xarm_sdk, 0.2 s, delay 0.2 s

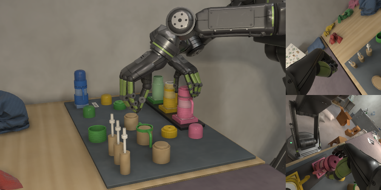R 370 -148 135, 0 -1 -100, -56 83 -1, 64, tips 15 7 124, 21 87 126, 4 87 125, -13 86 122, -28 88 109. L 680 178 216, 0 -1 -100, -98 17 0, 0, tips 15 -41 124, 22 -51 126, 4 -50 125, -12 -51 121, -28 -53 110. Base. Camera 939 912 470, -34 -90 -28, -94 35 -1
right.set_servo_cartesian([369.5, -147.6, 134.7, -179.7, -0.5, -146.0])
right.set_gripper_position(570)
right.move_thumb(14.9, 7.2, 124.5)
right.move_index(21.0, 86.6, 125.6)
right.move_middle(4.1, 86.6, 125.5)
right.move_ring(-12.8, 86.3, 121.7)
right.move_little(-28.0, 88.5, 109.2)
left.set_servo_cartesian([680.3, 177.8, 215.6, -179.9, -0.5, -100.0])
left.set_gripper_position(0)
left.move_thumb(14.7, -41.2, 124.2)
left.move_index(21.6, -51.1, 125.9)
left.move_middle(3.9, -49.8, 125.0)
left.move_ring(-12.3, -51.1, 121.5)
left.move_little(-27.9, -52.9, 109.5)
base.move(0.0, 0.0, 0.0)

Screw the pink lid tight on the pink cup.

right.set_servo_cartesian([369.2, -147.6, 134.5, -179.4, -0.7, -149.1])
right.set_gripper_position(467)
right.move_thumb(14.9, 12.1, 124.5)
right.move_index(21.0, 79.8, 125.6)
right.move_middle(4.1, 78.6, 125.5)
right.move_ring(-12.8, 78.3, 121.7)
right.move_little(-27.2, 80.7, 109.3)
left.set_servo_cartesian([680.5, 178.0, 215.5, -179.9, -0.5, -100.0])
left.set_gripper_position(2)
left.move_thumb(14.9, -44.8, 123.0)
left.move_index(21.2, -48.2, 124.9)
left.move_middle(3.9, -49.8, 124.8)
left.move_ring(-12.4, -51.0, 121.5)
left.move_little(-27.8, -52.9, 109.5)
base.move(0.0, -0.1, 0.0)
